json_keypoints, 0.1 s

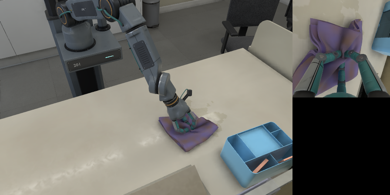R 702 291 19, 34 41 -84, 94 -24 26, 9, tips 0 -7 145, 7 10 147, -15 10 141. Camera 1159 -114 768, -65 29 -70, 42 91 0
{"arm": {"points": [660.7, 241.5, 120.5, 688.4, 294.7, 15.6, 715.4, 287.9, 23.2], "thumb": [0.0, -6.9, 145.4], "index": [7.4, 10.2, 147.4], "middle": [-14.6, 10.1, 141.4]}}

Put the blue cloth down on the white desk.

{"arm": {"points": [647.3, 190.2, 117.5, 665.8, 243.7, 8.7, 712.8, 229.9, 21.7], "thumb": [0.0, 22.8, 122.0], "index": [-30.0, -17.7, 106.7], "middle": [9.9, -5.8, 123.2]}}
